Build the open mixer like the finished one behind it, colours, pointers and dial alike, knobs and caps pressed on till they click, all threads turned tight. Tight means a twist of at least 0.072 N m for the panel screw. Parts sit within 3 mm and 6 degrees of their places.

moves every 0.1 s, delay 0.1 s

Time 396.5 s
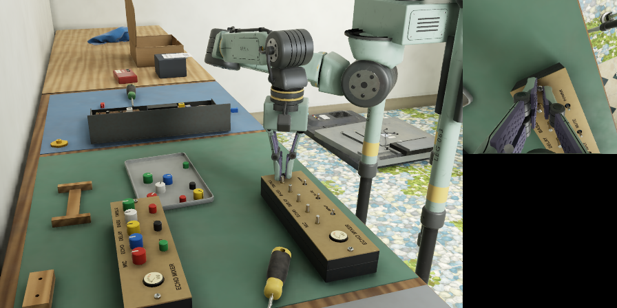C523 R527604477500600500597500477007e497559561

R498500500500541500500e506480505
R498500501500551500500
R498500502500556500500e510474509
R498500502500555500500
R499500503500556500500e512474507
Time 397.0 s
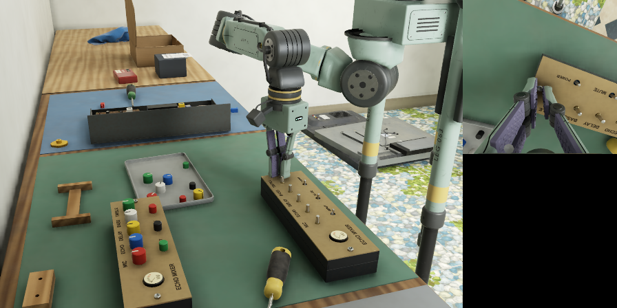C523 R526604478500600500542500409007e501547564

R499500503500555500500
R500500503500555500500e508485504
R500500503501555500500e504492503
R501500503501555500500e500501502
R502500503500555500500
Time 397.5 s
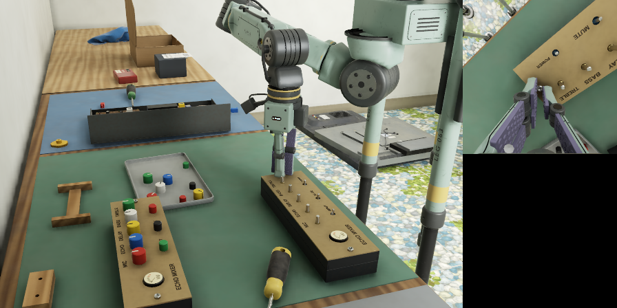C523 R526604479500600500444500417007e504541567

R502500502500555500500e501499502
R503500502501555500500e500499500
R503500501501556500500e498502499
R503500501500556500500e498504499
R503500500500555500500e499500499
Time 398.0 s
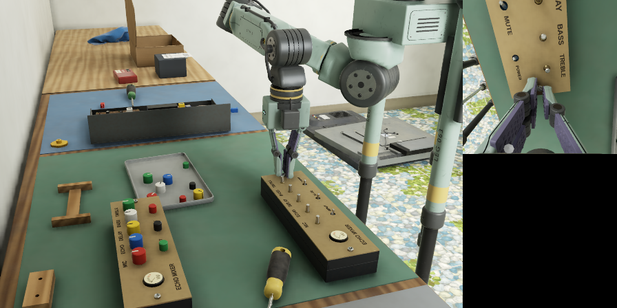C523 R527604480500600500400500505007e505541567

R503500500500556499500e499502498
R503500499500555499500e499501498
R503500499500555499500e499500497
R503500498500556500500e500496497
R502500498500555500500e498500496
